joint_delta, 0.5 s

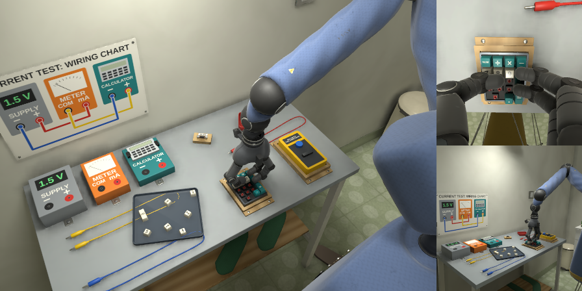R joints 128 13 -116 127 -55 19 -72, 534 53 41, 1 1 -100, 7 -100 -1, 14, tips 0 -19 159, 15 18 160, -15 17 160. Torso joints 462. Camera -62 420 954, 62 -28 -74, -40 -92 1

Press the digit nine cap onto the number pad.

R514476488483467533486501t500500500i500500500m500500500
